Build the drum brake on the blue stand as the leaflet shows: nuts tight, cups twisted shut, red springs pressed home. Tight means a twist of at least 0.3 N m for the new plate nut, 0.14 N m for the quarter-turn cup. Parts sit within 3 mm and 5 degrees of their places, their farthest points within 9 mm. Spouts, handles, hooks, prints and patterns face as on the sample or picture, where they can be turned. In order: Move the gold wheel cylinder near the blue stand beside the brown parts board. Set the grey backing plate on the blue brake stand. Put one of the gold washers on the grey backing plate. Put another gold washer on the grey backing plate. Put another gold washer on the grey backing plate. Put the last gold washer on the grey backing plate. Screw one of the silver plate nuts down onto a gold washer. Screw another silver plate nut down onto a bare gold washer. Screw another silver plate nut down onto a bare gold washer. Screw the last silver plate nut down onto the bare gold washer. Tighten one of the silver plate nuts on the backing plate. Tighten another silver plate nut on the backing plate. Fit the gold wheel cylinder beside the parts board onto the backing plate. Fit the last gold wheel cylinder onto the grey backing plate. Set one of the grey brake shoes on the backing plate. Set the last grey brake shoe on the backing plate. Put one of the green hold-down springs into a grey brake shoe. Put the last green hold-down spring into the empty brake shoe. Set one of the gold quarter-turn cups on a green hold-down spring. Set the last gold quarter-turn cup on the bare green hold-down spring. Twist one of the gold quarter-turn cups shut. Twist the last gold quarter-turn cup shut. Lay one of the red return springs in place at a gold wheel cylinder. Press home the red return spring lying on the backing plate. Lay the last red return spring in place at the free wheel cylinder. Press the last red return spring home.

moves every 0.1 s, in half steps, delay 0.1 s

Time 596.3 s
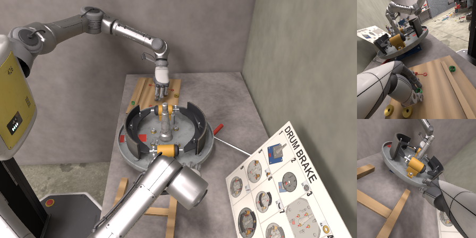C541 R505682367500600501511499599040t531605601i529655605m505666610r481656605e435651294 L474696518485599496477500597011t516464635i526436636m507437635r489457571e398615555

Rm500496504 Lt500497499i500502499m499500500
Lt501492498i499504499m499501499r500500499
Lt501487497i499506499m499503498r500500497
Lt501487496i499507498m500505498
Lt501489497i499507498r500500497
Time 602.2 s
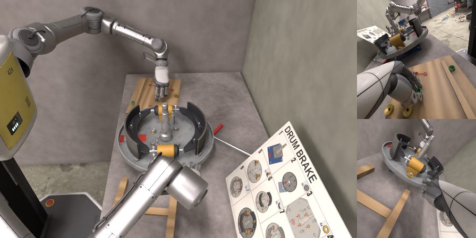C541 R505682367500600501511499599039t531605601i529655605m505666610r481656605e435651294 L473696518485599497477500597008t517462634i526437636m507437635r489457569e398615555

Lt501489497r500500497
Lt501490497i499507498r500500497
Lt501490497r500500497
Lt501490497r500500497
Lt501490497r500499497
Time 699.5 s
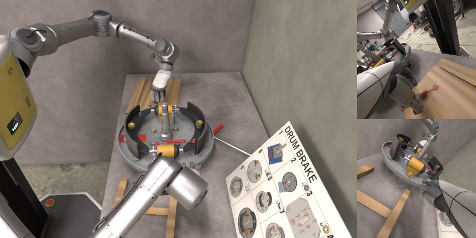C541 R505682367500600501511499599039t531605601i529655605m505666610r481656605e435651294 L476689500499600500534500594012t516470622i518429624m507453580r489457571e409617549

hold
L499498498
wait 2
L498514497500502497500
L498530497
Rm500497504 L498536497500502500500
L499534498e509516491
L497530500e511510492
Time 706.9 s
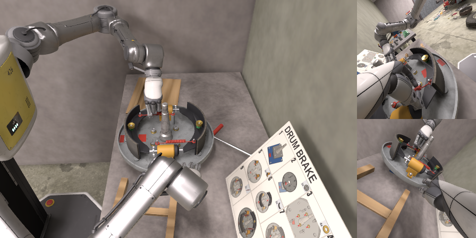C541 R505682367500600501511499599039t531605601i529655605m505666610r481656605e435651294 L473670452500600500491500600004t518463622i520434623m507452568r489453560e418610544

Rm500496502 Li498494500m500502508r500503507
Rm500499500 Lt500502500i499498500m500502508r500503507
Rm499501499 Li500501501m499500506r500501505
Rm499498503 Lm499499504r500500504
Rm500497505 Li500501500
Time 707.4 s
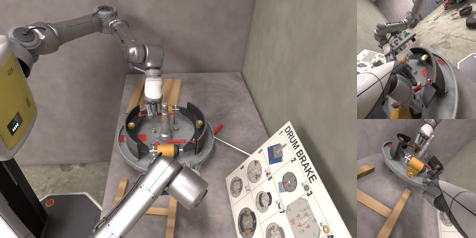C541 R505683367500600500511500599040t531605601i529655605m504666608r481656605e435651294 L473670453500600500491500600010t517468622i518430624m506453578r489457570e418610545

L497494500m500500502
Rm500499502 L497490500e505492496
Rm500497503 L499482498e503486500
Rm500496505 L503480498503502500500t500498500i500503500
Rm500495505 L512482499508506501500t500496500i500505500
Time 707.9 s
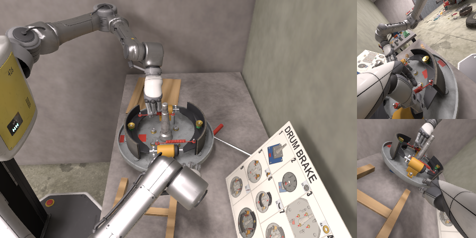C541 R505683367500600501511499599039t531605601i529655605m505666609r481656605e435652294 L473668452500600501492499600009t517467622i518431624m507454580r489457571e419608544

Rm500496505 L513486501510508500500
Lt501496500i501505500
Rm499497504 L500498500t501496500i501505500
L497502500t501496501
L497508500t500498500i500503499
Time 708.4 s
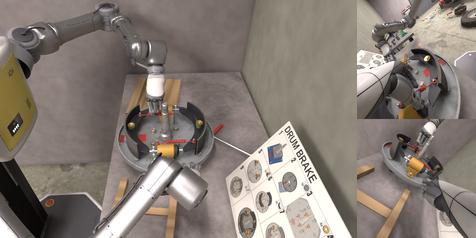C541 R505682367500600501511499599039t531605601i529655605m505665610r481656605e435652294 L475666453500600505495495600000t518461622i519438624m507454580r489457571e421606542

L498516501t501490497i502511495m500499498r500500498
L500520500t500498499i500501499m500499500r500500501
L498522501t501493498i501507498m500500498r500500499
L498528504t500491497i501509496m500500497r500500497
L498532504t501486495i502514494
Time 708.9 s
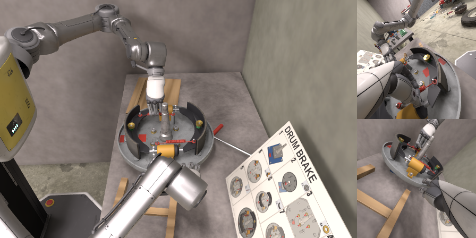C541 R505682367500600501511499599039t531605601i529655605m504666610r481656605e435652294 L475668452500600505495495600000t519457620i520441621m507453578r489457569e422608542

L498532504t502482494i503517492m500500497r500500497
Rm501496504 Lt502477491i503521489m500500497r500500497
Lt502475490i502519489m500500497r500500497
L498530504501500502500t502477491i503517491m500500497r500499497
Lt502478492i503516492m500500497r500499497
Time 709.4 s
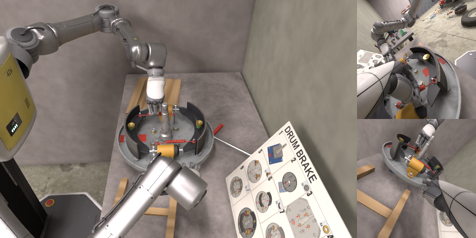C541 R505682367500600501511499599039t531605601i529655605m504665610r481656605e435652294 L475669452500600505495495600000t519457618i521446618m507453572r489456564e422608542

L498522504t502479492i503515492m500500497r500499497
Rm501497504 L498512504t502479493i503515493m500500497
L500498503t501481494i502513494m500500499
L500484503t500491498i500504499m500500502r500501504
R497490500m500497504 L500470503t499504502i499494503m500500505r500501506
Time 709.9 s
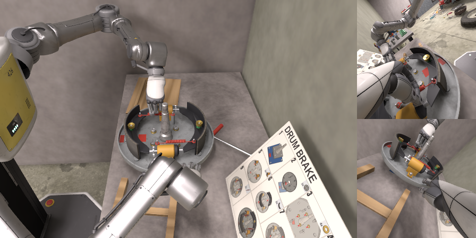C541 R505683367500600501511499599039t531605601i529655605m506666610r481656605e435652294 L476668453499600505495495600000t519455620i520445620m507453570r489456562e422608542

R495472496m500497503 L498454504t498508502i498490503m500500510r500501506
R491456491m499498502 L496440518499496498500t499507502i499493503m500500508r500500506
R488446484m499501499 L497428544499492498500t499507501i499493501m500500505
R481442467m499502497 L497420571497490500500t499508500i499493500
R473436446 L500420592498488501500t498510500i498490500
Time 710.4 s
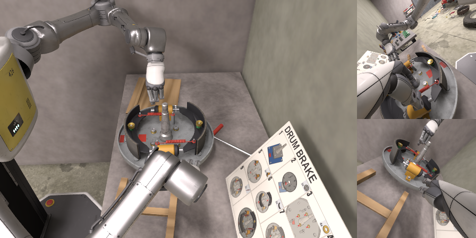C541 R503672363501600500511500599039t531605601i529655605m505665612r481656605e435647290 L476652461500600504490496599006t517465622i518433624m507453580r489456571e415599547

R465434431m500501498 L499422604498486501500t498511500i498489500e435452533
R463432425 L500424609497484500500t498511500i499489500e432454529
R463434425 L501430613496482501500t498511502i499490502e436462524
R465438429 L500436616497482502500t498511505i500490505e438468520
R471446440 L502442612498484501500i500493505
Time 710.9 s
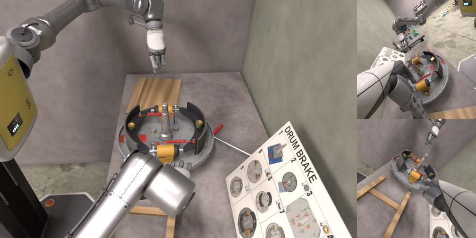C541 R495656345501600500511500599039t531605601i529655605m505665610r481656605e426637277 L476634489500600501476499597032t514483625i516415626m507453580r489456571e396588554

R477460455 L502450602500486500500
R486476471 L500472579500488500500
R493490487 L500500544
L499514518t500501500
hold
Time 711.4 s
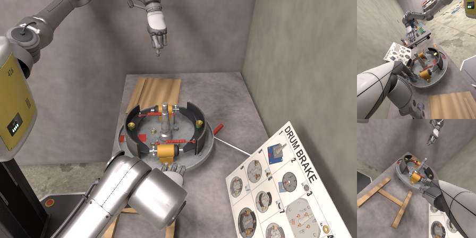C541 R492650339500600500511500599039t531605601i529655605m505665610r481656605e423633273 L476629506500600500469500595038t513487627i517411629m507453580r489456571e389585556

L497502500500500500500
hold
hold
hold
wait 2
L499498498
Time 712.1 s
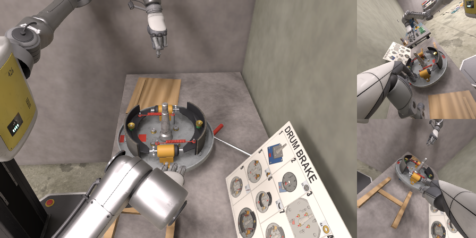C541 R492650339500600500511500599039t531605601i529655605m505665610r481656605e423633273 L476629505500600500469500595039t513487627i517411629m507453580r489456571e388585556

hold
R498500501
hold
hold
hold
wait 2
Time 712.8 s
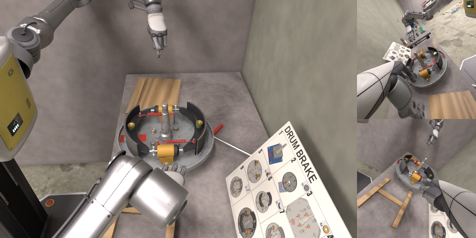C541 R492650339500600500511500599039t531605601i529655605m505665610r481656605e423633273 L476629505500600500469500595039t513487627i517411629m507453580r489456571e389585556

hold
hold
hold
hold
hold
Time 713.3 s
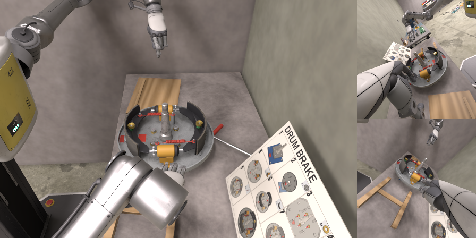C541 R492650339500600500511500599039t531605601i529655605m505665610r481656605e423633273 L476629505500600500469500595039t513487627i517411629m507453580r489456571e389585556

done
